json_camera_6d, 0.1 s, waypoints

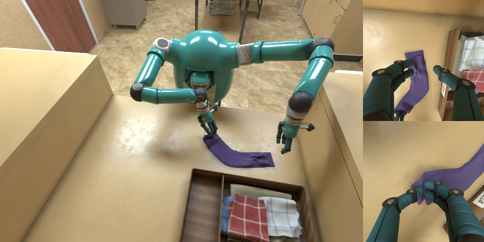R 154 65 1026, 28 79 54, 61 29 -74, 0, tips 0 -8 143, 12 9 145, -12 9 145. L 437 107 817, 9 74 67, -23 67 -71, 39, tips 0 29 146, 12 -28 147, -12 -28 147. Base. Camera 878, -5 -64 -77
{"right": {"position": [0.154, 0.065, 1.026], "rotation": [0.739, -0.539, 0.405, 0.613, 0.286, -0.737], "gripper": 0.000, "thumb": [0.000, -0.008, 0.143], "index": [0.012, 0.009, 0.145], "middle": [-0.012, 0.009, 0.145]}, "left": {"position": [0.437, 0.107, 0.817], "rotation": [0.970, 0.089, -0.225, -0.225, 0.669, -0.708], "gripper": 0.039, "thumb": [0.000, 0.029, 0.146], "index": [0.012, -0.028, 0.147], "middle": [-0.012, -0.028, 0.147]}, "base": [0.000, 0.000, 0.000]}

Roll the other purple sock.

{"right": {"position": [0.107, 0.050, 1.041], "rotation": [0.688, -0.577, 0.441, 0.656, 0.233, -0.718], "gripper": 0.000, "thumb": [0.000, 0.008, 0.134], "index": [0.012, -0.006, 0.138], "middle": [-0.012, -0.006, 0.139]}, "left": {"position": [0.437, 0.108, 0.817], "rotation": [0.968, 0.088, -0.236, -0.233, 0.670, -0.705], "gripper": 0.039, "thumb": [0.000, 0.028, 0.146], "index": [0.012, -0.028, 0.147], "middle": [-0.012, -0.027, 0.147]}, "base": [0.000, 0.000, 0.000]}
